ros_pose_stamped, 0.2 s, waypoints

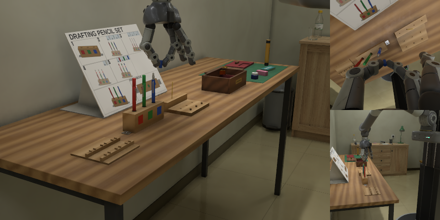R 437 -387 195, 0 -1 -100, -86 -52 0, 5, tips 0 -16 175, 30 99 175, 0 13 178, -30 95 177. Base. Camera 361 893 417, 5 -96 -29, -100 -5 1
pose: {position: {x: 0.4370, y: -0.3867, z: 0.1952}, orientation: {x: 0.871, y: -0.491, z: 0.003, w: 0.002}}
gripper: {position: 0.0054}
thumb: {thumb_x: 0.0000, thumb_y: -0.0158, thumb_z: 0.1753}
index: {index_x: 0.0303, index_y: 0.0988, index_z: 0.1750}
middle: {middle_x: 0.0000, middle_y: 0.0129, middle_z: 0.1780}
ring: {ring_x: -0.0303, ring_y: 0.0947, ring_z: 0.1766}
base: {forward: 0.0000, left: 0.0000, turn_left: 0.000}

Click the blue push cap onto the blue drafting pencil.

pose: {position: {x: 0.4543, y: -0.3744, z: 0.1904}, orientation: {x: 0.871, y: -0.491, z: 0.003, w: -0.001}}
gripper: {position: 0.0000}
thumb: {thumb_x: 0.0000, thumb_y: -0.0091, thumb_z: 0.1729}
index: {index_x: 0.0303, index_y: 0.0992, index_z: 0.1749}
middle: {middle_x: 0.0000, middle_y: 0.0027, middle_z: 0.1743}
ring: {ring_x: -0.0303, ring_y: 0.0945, ring_z: 0.1767}
base: {forward: 0.0004, left: 0.0000, turn_left: 0.001}
